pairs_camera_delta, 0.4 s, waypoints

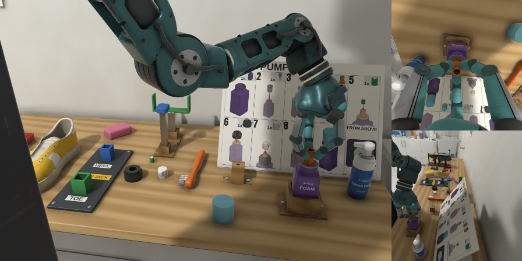R 242 44 678, 1 90 44, -83 -24 51, 12, tips 0 -14 151, 12 7 152, -12 7 151. Base. Camera 482, -1 -90 -44

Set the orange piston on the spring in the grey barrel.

position x=+0 y=+8 z=+4 rotation rx=-0.1 ry=-0.1 rz=+0.1 grip=-11 thumb thumb_x=+0 thumb_y=+19 thumb_z=-10 index index_x=-24 index_y=-15 index_z=-17 middle middle_x=+23 middle_y=-13 middle_z=-15 | base forward=+0 left=+0 turn_left=+0.0
